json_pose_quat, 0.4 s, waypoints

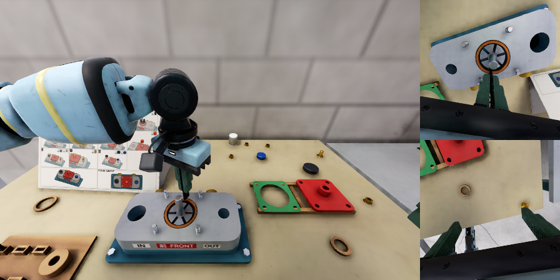R 370 -390 184, 0 -1 -100, -5 -100 1, 110. L 480 58 142, 0 0 -100, 50 86 0, 4. Base. Camera 235 0 409, 86 0 -51, 0 -100 0
{"right": {"position": [0.370, -0.390, 0.184], "rotation": [0.004, 1.000, -0.027, 0.000], "gripper": 0.110}, "left": {"position": [0.480, 0.058, 0.142], "rotation": [0.001, 0.261, 0.965, 0.001], "gripper": 0.004}, "base": [0.000, 0.000, 0.000]}

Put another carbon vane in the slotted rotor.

{"left": {"position": [0.477, 0.059, 0.131], "rotation": [0.001, 0.257, 0.966, 0.001], "gripper": 0.000}}
